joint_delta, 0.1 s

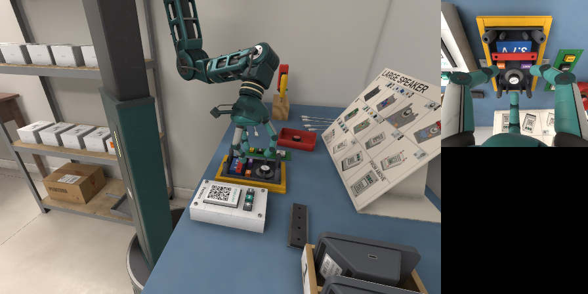R joints 78 7 99 -37 -99 -93, 102 -362 928, 9 -10 -99, 98 18 7, 64, tips 0 -40 152, 35 20 153, -35 20 153. Torso joints 825. Base. Camera -290 -746 1239, 52 71 -48, 81 -59 0

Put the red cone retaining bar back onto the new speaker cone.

R503495508501500498501t500500500i500500500m500500500 B500500500
